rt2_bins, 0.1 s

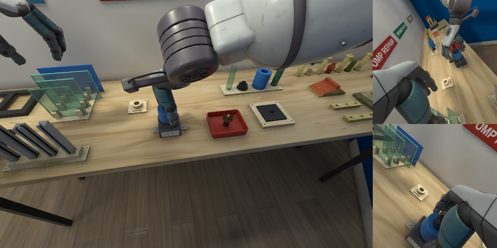R 578 86 943, 1 -2 -100, 89 45 0, 72, tips 21 12 153, 29 104 155, 6 104 154. L 613 417 1086, 0 0 -100, -42 91 0, 64, tips 21 -16 153, 30 -100 155, 5 -100 155. Camera 245 5 1266, 66 4 -75, 7 -100 0

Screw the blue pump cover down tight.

0 128 128 128 128 128 156 102 128 128 128 128 128 128 128 128 128 128 128 128 128 128 128 118 128 128 128 128 128 128 128 128 128
